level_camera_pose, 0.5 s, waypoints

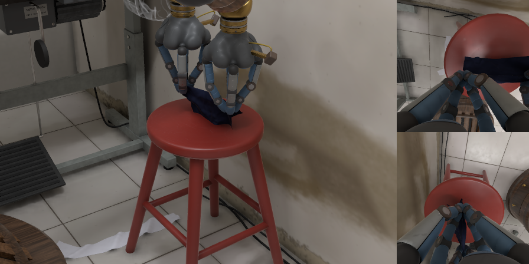R 80 557 1178, 0 100 0, -100 0 1, 2, tips 0 -9 181, 8 2 183, 1 13 181, -12 -2 181. L -34 558 1296, 0 100 1, 100 0 -2, 0, tips 0 11 182, 9 0 183, -2 -8 183, -14 -1 181. Camera 1078, 0 47 88, 100 -1 0
R520639545500600500400500501002t500500500i500500500m500500500r500500500 L492639574500600501600500498000t500500500i500500500m500500500r500500500

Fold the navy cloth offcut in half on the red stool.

R511645535512599512401512502000t500515491i476498487m499480488r520501488 L482645564512598513599488497000t500482490i477499487m502522488r521501488
